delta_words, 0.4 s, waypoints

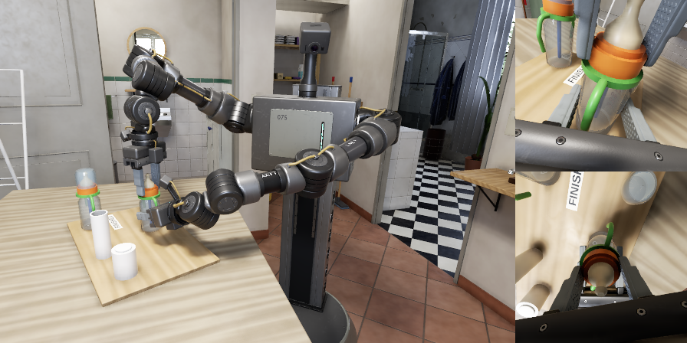R -288 296 801, 0 100 0, 39 0 92, 49. L -287 367 800, -76 29 58, 60 -1 80, 53. Base. Camera 428, 1 29 96, 100 -2 0

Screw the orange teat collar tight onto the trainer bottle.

R up 1 cw 13 close 8 L right 0 tipaway 0 close 8 B500500500
